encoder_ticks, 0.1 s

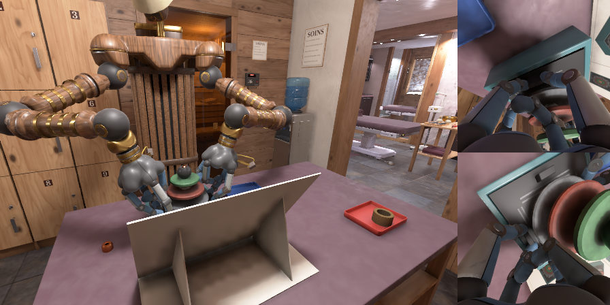R joints 43 72 -89 99 85 -78 28, 685 -86 97, -3 34 -94, 90 42 13, 54, tips 0 -31 181, -26 0 114, 0 43 179, -13 12 180. L joints 46 66 -87 108 78 -82 -94, 646 76 97, 0 -36 -93, 89 42 -16, 54, tips 0 31 181, 15 -12 180, 0 -42 179, 26 0 114. Torso joints 372. Base. Camera 1294 -85 469, -89 32 -32, 34 94 1
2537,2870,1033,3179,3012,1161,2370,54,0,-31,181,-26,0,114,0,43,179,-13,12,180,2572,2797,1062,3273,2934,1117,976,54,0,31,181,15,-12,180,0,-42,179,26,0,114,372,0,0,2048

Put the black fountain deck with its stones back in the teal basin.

2536,2867,1031,3176,3008,1162,2368,40,0,-14,172,-26,0,113,0,43,179,-3,-4,176,2574,2793,1056,3273,2925,1119,974,40,0,12,172,9,5,178,0,-42,178,26,0,113,372,0,0,2048
